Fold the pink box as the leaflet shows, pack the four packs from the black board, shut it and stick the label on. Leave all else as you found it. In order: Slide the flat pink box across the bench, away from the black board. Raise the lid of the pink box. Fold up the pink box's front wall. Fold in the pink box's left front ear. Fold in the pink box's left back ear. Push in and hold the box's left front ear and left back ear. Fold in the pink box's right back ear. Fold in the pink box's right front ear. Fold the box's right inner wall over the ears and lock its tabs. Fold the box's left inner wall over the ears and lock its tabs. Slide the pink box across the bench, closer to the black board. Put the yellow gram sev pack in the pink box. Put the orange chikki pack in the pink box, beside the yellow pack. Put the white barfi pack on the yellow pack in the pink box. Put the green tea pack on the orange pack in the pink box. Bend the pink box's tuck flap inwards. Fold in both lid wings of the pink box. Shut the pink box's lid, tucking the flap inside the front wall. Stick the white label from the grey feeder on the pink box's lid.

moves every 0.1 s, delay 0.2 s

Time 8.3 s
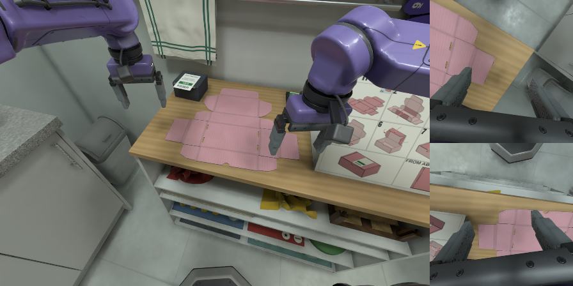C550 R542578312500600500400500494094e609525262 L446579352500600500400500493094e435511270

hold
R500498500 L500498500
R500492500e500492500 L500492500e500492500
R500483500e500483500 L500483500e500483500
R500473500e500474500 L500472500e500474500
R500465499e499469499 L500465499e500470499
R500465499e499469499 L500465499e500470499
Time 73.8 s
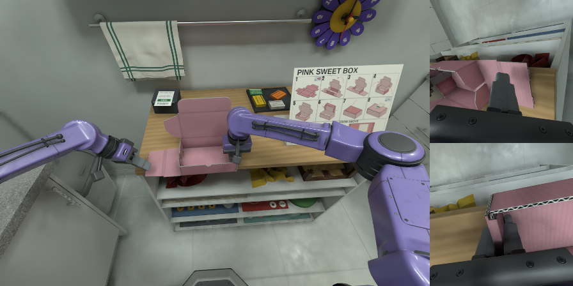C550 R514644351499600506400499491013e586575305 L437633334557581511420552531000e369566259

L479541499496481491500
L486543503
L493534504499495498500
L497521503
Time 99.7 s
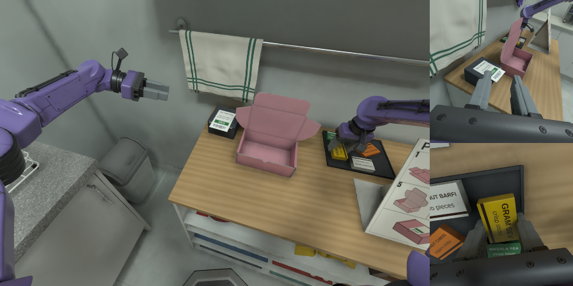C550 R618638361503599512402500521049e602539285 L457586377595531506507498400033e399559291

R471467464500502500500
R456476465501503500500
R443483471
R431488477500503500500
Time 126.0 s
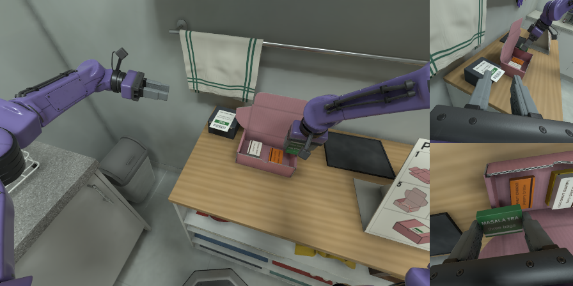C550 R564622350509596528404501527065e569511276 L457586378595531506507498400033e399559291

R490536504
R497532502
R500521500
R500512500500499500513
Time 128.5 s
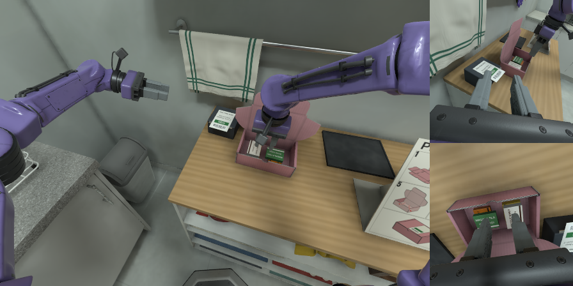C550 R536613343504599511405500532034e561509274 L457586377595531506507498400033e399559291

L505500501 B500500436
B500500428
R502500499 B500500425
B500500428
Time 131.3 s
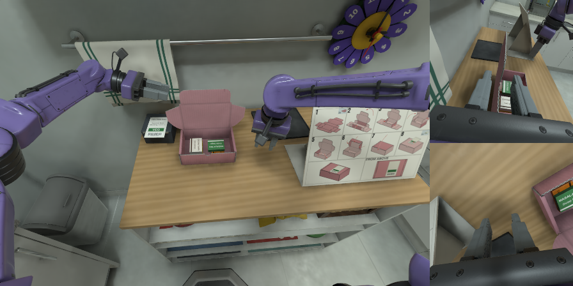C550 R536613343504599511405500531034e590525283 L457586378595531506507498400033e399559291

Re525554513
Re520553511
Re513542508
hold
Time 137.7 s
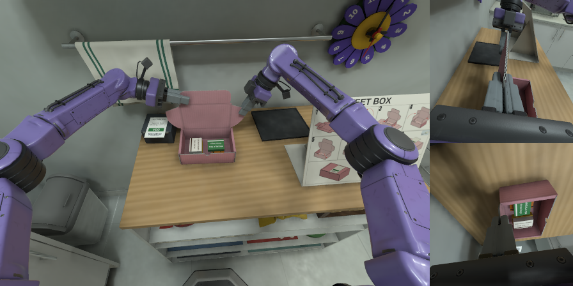C550 R520610380456590499507503400002e581572306 L474592377595530508508502400006e399569292

L500500497515500501500
L501501494530500502500e475507485
Re501500500 L501503491543500503500e467512478
L501504489548500504500e468518476
Re499501500 L501506490549500504500e471521476
L501507491550500504500
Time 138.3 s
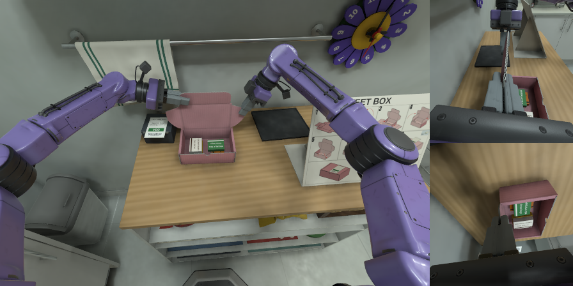C550 R521610380456590499507503400002e581572306 L474592376594529515508525403006e394571289

L501509492550500503500
L501510492550501503500
L501511493550501503500
R499500500 L500512495549501504500
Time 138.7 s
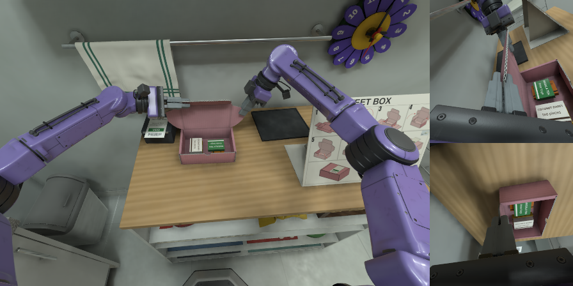C550 R521610380456590500507504400002e581572306 L474594373593522530506571430006e385577282

L500513496549500504500e503546487
L500514498549500504500e509548489
L500515499549500504500e515550491
L500515500546500504500
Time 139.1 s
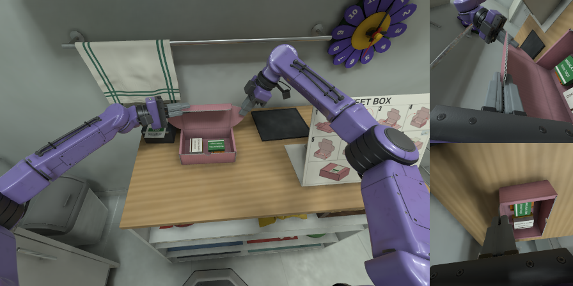C550 R521610380457590500507503400002e581572306 L474596371592507538503597476006e383589277

L500513501533500503500
L500510501519500502500
hold
hold
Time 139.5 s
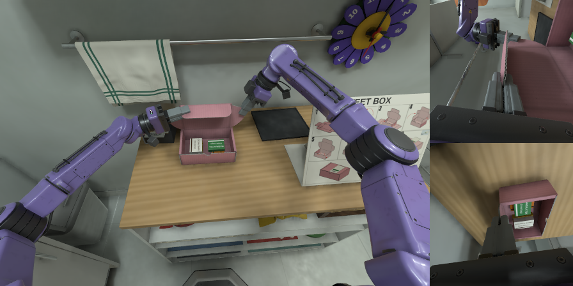C550 R520609380457590500507503400002e581572306 L474599371592491537498596527006e388603274

hold
hold
L501501498479500499500
L501497497461501497510
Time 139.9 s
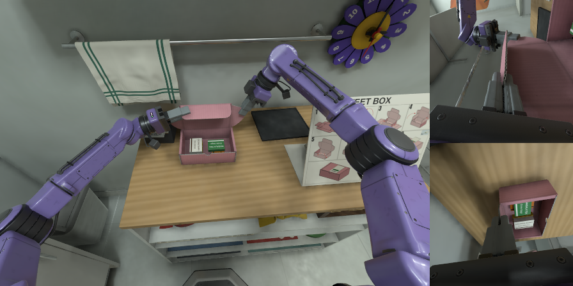C550 R520609380457590500507504400002e581572306 L474599371592489537498594534006e389605275

L501493496445501496505
L500491496440501495519
L492487497444500496500e486449505
L483487495453499497500
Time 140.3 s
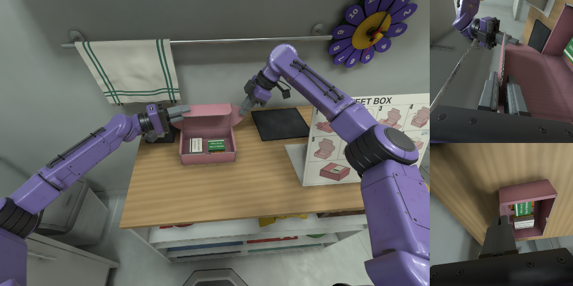C550 R520609380457590500507503400002e581572306 L474598370592498538500600505015e385597275

L469488492466500498500
L460488488480501500503
L458490487494505503500
L463492489506511507500
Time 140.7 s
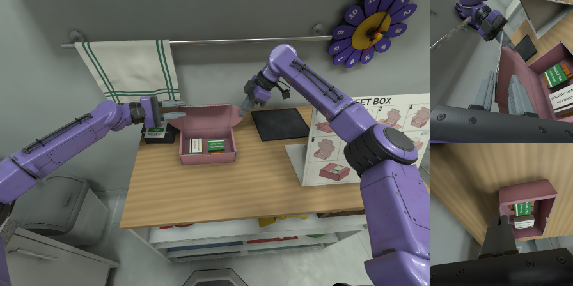C550 R520610380457590499507503400002e581572306 L469595368593515534504587450030e380583275

L473495493517518511500
L481498497526524515500
L488500500531528518500
L490502501534529519503e524495528
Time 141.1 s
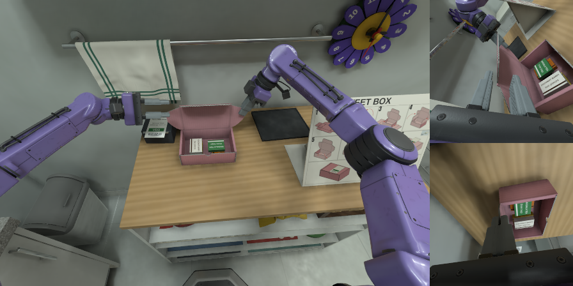C550 R520610380457590499507503400002e581572306 L458592365595521525492589455030e377579272

L490502502535530520500e527493529
L490503502535530520500e527492526
L489504503534530520500
L489503504534530520500
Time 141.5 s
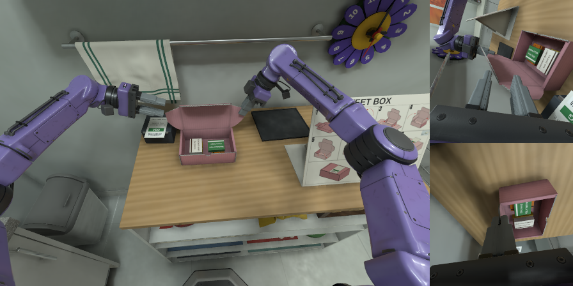C550 R520610380457590499507503400002e581572306 L454592365594535505465594495033e384578280

L491505505534530520500
L493505506535530520500
L495507507535530520500
L497508508534530520500
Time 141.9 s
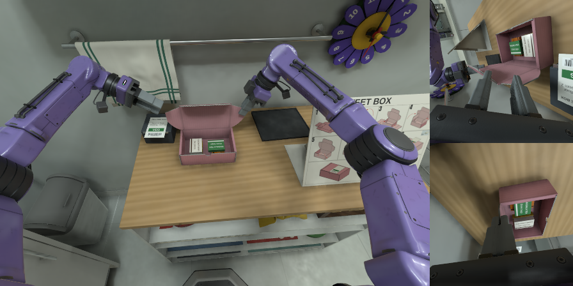C550 R520610380457590499507503400002e581572306 L451593366585552494453581536033e392573287

L499509509534530520500e516491510
L500509511534530520500e512494506
L500509512535530520500e506498503
L500509512534529520500e501499500
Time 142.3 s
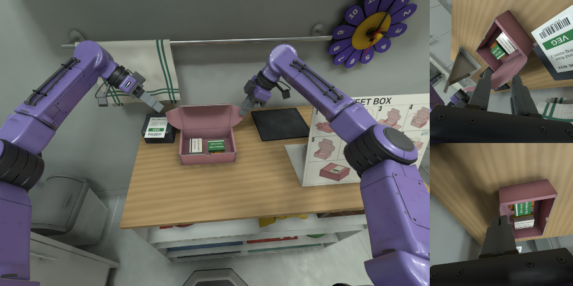C550 R520610380457590499507503400002e581572306 L450596369567574492459545580033e398569292

L502510511531526517500e498502500
L505514510525521514500e498505500
L508519508517514509500e499510501
L511524506510508506500
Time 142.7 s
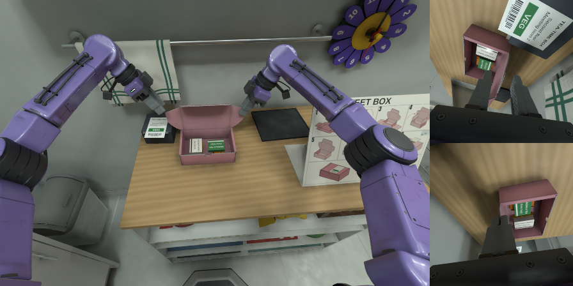C550 R520610380457590499507503400002e581572306 L450599372551586502479510597033e400569292

L513527505
L514528503
L510521502
L506512501500500500467
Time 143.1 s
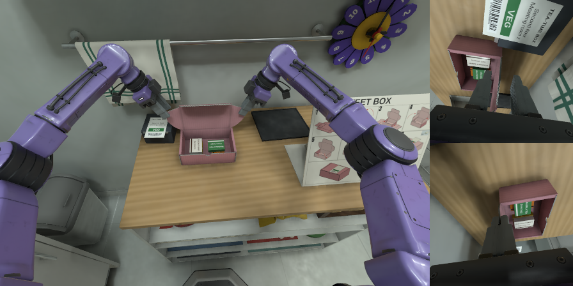C550 R520610380457590499507503400002e581572306 L453606375543590509492494599033e400572293

hold
hold
hold
hold
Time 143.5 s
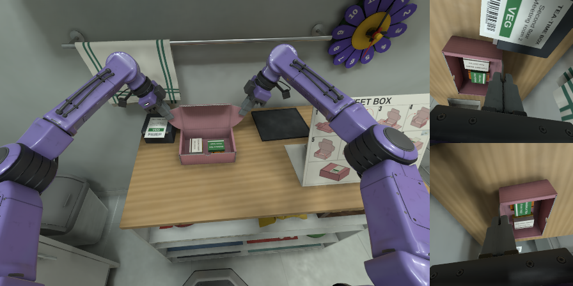C550 R520610380457590499507503400002e581572306 L455611375543590509492494599006e401574293

hold
R499501495502512501500 L501500496500488499500
R499501490503523502500 L501501493500477498500
R498501486504534502500e546503479 L503501489500466498500e470501481
R497501484504537503500 L504501487500463497500
R495501485502539503500 L506501487500461497500
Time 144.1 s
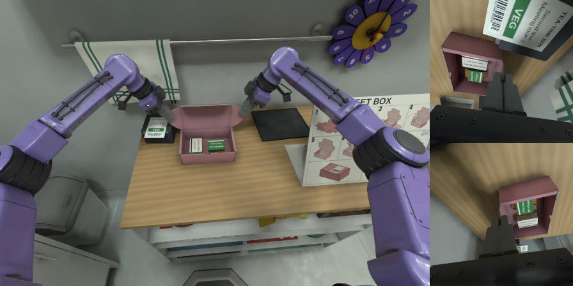C550 R520610379456590507494505400002e585572304 L455611374542589515478494597006e398573291

R494501486501539503500 L507501488501461497500
R492501487500539503500e515491490 L509501489501461497500e486491490
R491501487500539503500e509491494 L510501489501462497500e493491494
R490501489500538503500 L512501490501462497500e500491500
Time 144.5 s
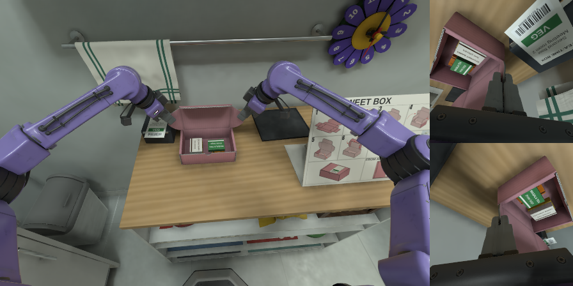C550 R519610374461588528453507412002e597571298 L457611371535588532440494580006e390572286

R489501490501538503500 L512501492501461497500e504489503
R488501492501538503500 L513501493501461497500e509489507
R487501493501538503500 L513501495501461496500
R486501494500539503500 L514500496501461496500
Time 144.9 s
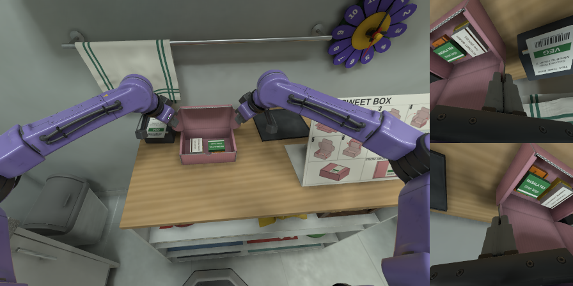C550 R517610371473586542421505439002e599569297 L460611368521587545413496549006e388570284

R486501495501539504500e473486514 L514500497501461496500
R486501496502538504500e471487514 L514501498503462497500
R487503496505536504500e471490513 L513502497505464497500
R490505493511529505500 L511505494512471497500
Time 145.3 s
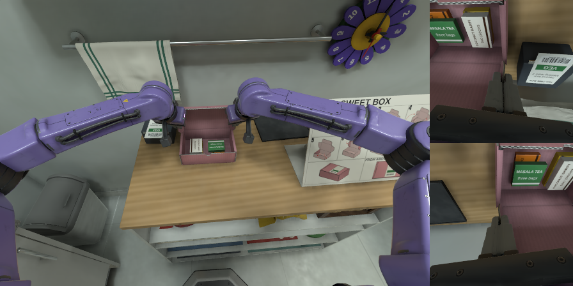C550 R513611369489585551403501477002e594564300 L464612366504586551400500509006e393566288

R493509490517520504500 L508509491518480498500
R498514487525508502500 L504513487526492501500
R502517485530498499500e513514496 L501517484530502504500e488515494
R504520484533492497500e516522494 L499520483533507507500e485523494
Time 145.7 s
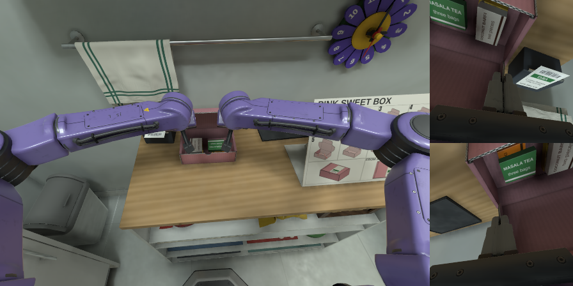C550 R510612367501580561400497506002e587561303 L467613365490580559402503480006e399562291

R504521484533491496500e512528496 L499521484533509507500
R502516489525493497500e506521498 L500516488525507505500
R500509493
hold
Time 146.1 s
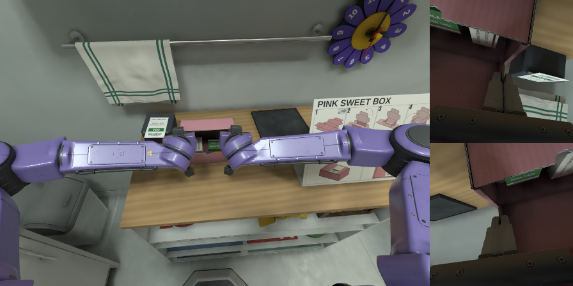C550 R511618362497551586400495500002e592566301 L466619360490552585401504486006e395567290

L500501499
hold
hold
L500500500500500501520
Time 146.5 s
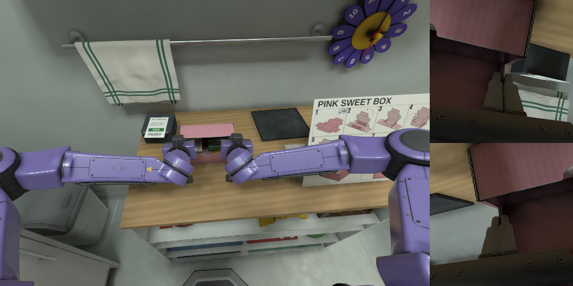C550 R511620360496544590400496497002e593569301 L467620358491545589401504488006e394571289

hold
hold
hold
L499497495
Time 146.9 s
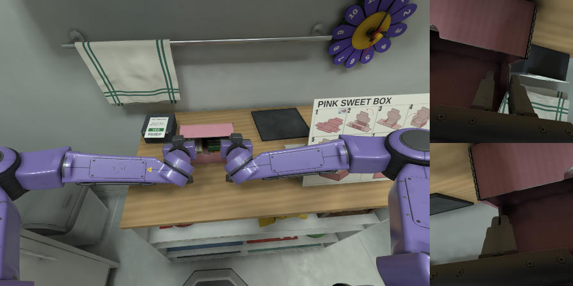C550 R511620360496545589400496497002e593569301 L467620358491545589401504489026e394571289

L499492484
L495488475499502501500
L488487472497505503500
L479487476494509506500
L472488482491515510500
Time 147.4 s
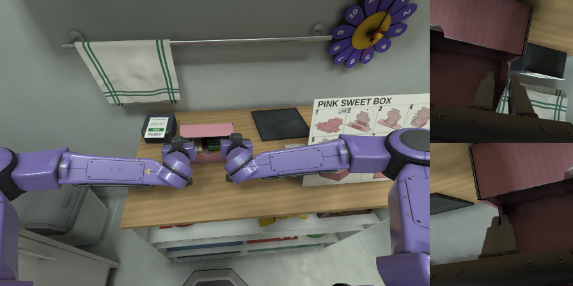C550 R511620360496545589400497497002e593569301 L466619354491545589401503489026e393570288

L472483488487521513504
L477475491483527517500
L486466494481531519506
L494460495479534521500e484472471
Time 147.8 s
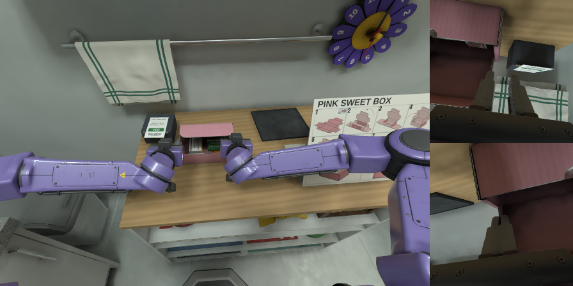C550 R511620360496545589400497497002e593569301 L459615348499552586400494502028e382565278

L504459498478536521503
L516462501478537522500
L530469506477538522504
L543476510477538522500e549470542
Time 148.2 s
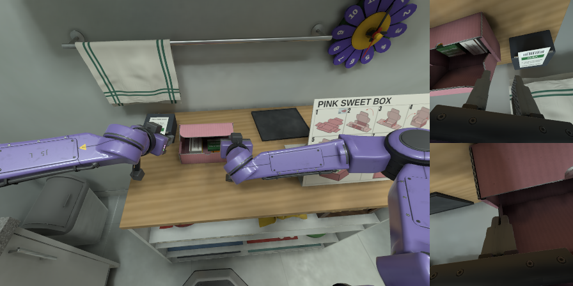C550 R511620361496544590400497497002e593569301 L456606346511568573408480533037e376556268

L552482513477537522503e563474550
L556486515478536522500e574481552
L556491516479535521500e580489548
L553499517481532519500e582497542
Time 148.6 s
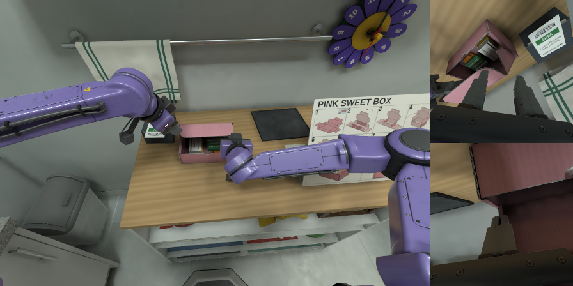C550 R511620360496545589400497497002e592569301 L466595349516588544439474575044e388546278

L549507518483528516500e582506536
L545514519485525514500
L536515516488519511500
L522512511493512507500
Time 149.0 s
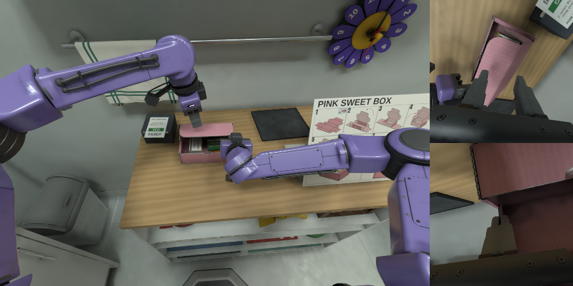C550 R511620360496545589400497497002e592569301 L482594355507598519474484595044e413544292

L510507505
hold
hold
hold
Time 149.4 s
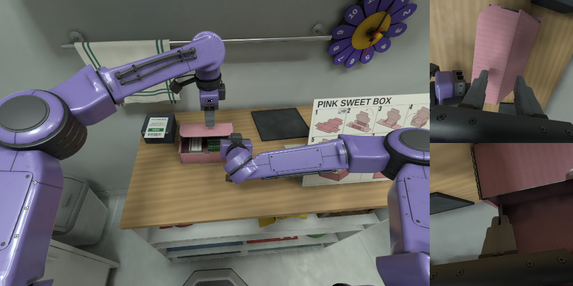C550 R511620360496545589400497497002e592569301 L492598359500600507492493599044e430547297

hold
hold
L500508500500501500500
L500517500
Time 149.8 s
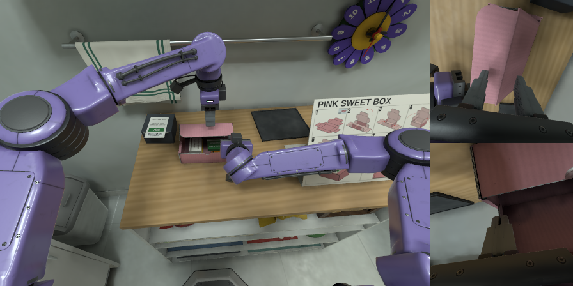C550 R511620360496544589400497497002e592569301 L492598359500600508492492599044e430547297

L501523500500502500500
L501522500
L500515500
R500500500501500500524 L500509500
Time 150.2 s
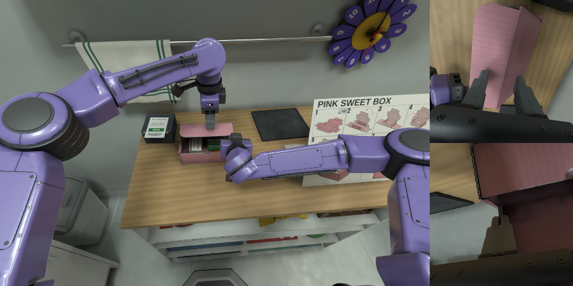C550 R511620361496544590400497497002e592569301 L492601359500600508493492599044e430549298

hold
hold
R500500500
R501499498
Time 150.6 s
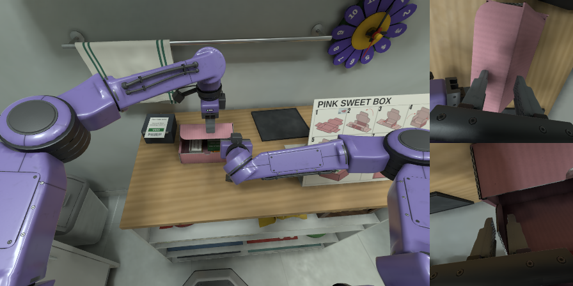C550 R511620361496544590400497497026e592569301 L492606359500600508494492600044e430550298

R502494489
R505489478499500501500
R512488473495498503500
R520490475490496505496
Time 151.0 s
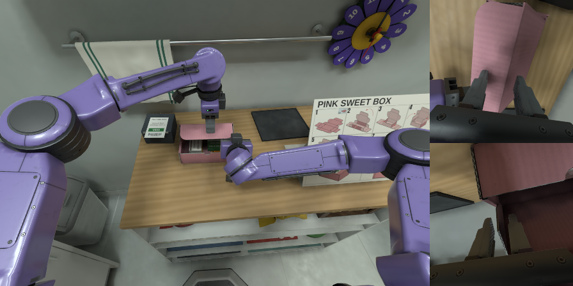C550 R511620360496544590400497497026e593569301 L492606359500600508494492600044e430550298

R530495483483494508500
R533500491477492511500
R528506500471489515500
R517510507466486518496e533497465
